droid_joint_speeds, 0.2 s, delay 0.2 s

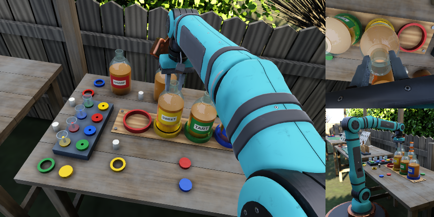R joints 2 -10 109 0 81 -5, 550 -19 226, 0 0 -100, -4 100 0, 35. Camera -23 169 691, 70 -19 -69, -18 -98 9

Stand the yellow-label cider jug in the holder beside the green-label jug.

[0.00, 0.01, 0.07, 0.00, -0.08, 0.00, 0.77]
